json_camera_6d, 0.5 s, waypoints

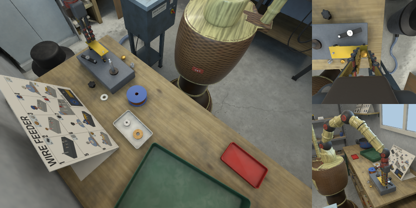R -351 -350 766, -2 44 90, -73 -62 29, 23. Camera 1438, 2 -44 -90
{"arm": {"position": [-0.351, -0.350, 0.766], "rotation": [-0.684, 0.647, -0.337, -0.730, -0.620, 0.288], "gripper": 0.023}}

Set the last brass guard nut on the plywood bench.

{"arm": {"position": [-0.351, -0.351, 0.763], "rotation": [0.035, 0.898, -0.439, -0.999, 0.019, -0.040], "gripper": 0.014}}
